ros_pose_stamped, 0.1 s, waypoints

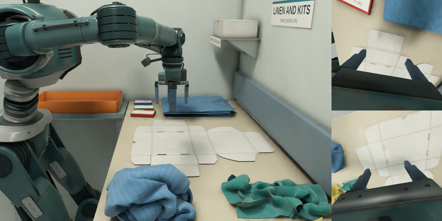R 467 -92 180, -1 0 -100, 0 100 0, 94. L 485 220 107, 1 0 -100, 100 -2 1, 110. Base. Camera 410 -1098 455, 4 96 -28, 100 -4 0
right_pose: {position: {x: 0.4672, y: -0.0923, z: 0.1797}, orientation: {x: 0.000, y: -1.000, z: -0.001, w: 0.005}}
right_gripper: {position: 0.0940}
left_pose: {position: {x: 0.4855, y: 0.2195, z: 0.1071}, orientation: {x: 0.713, y: 0.702, z: 0.002, w: 0.002}}
left_gripper: {position: 0.1100}
base: {forward: 0.0000, left: 0.0000, turn_left: 0.000}

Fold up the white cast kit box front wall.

right_pose: {position: {x: 0.5131, y: -0.0440, z: 0.1117}, orientation: {x: 0.000, y: -1.000, z: 0.000, w: 0.000}}
left_pose: {position: {x: 0.4857, y: 0.2201, z: 0.1076}, orientation: {x: 0.712, y: 0.702, z: 0.003, w: 0.004}}
base: {forward: -0.0001, left: 0.0000, turn_left: 0.000}
